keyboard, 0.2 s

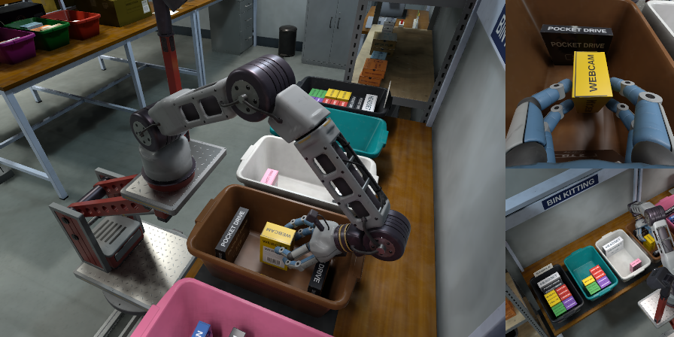R 87 643 482, -69 62 38, 41 -10 91, 51, tips 18 -33 146, 18 35 147, -18 33 147, -18 -34 146. Base. Camera 731, 0 64 77, 100 0 0

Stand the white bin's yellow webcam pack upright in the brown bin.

> z9 thumb 0 -2 0 index 0 2 0 middle 0 2 0 ring 0 -2 0
